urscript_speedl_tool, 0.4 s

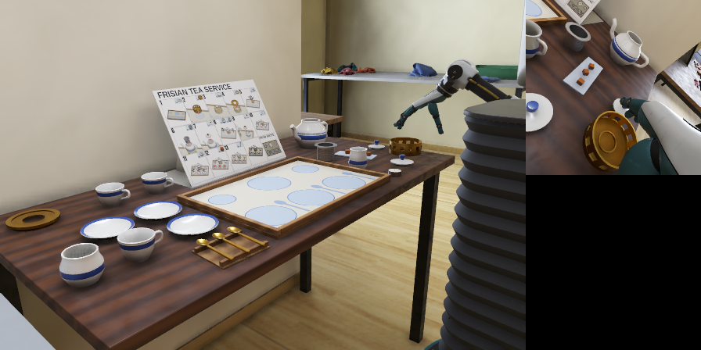R 534 302 1461, 0 100 0, -84 0 55, 96, tips 15 -15 122, 28 132 109, 4 125 121, -14 123 115, -35 118 91. Base. Camera 396, -1 30 96, 100 2 0

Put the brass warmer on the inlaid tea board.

speedl(in_tool([-0.036, 0.086, -0.045, 0.00, 0.00, 0.00]), a=5)
rq_move(0)
set_thumb([0.000, 0.000, 0.000])
set_index([0.000, 0.000, 0.000])
set_middle([0.000, 0.000, 0.000])
set_ring([0.000, 0.000, 0.000])
set_little([0.000, 0.000, 0.000])
set_base([0.000, 0.000, 0.000])
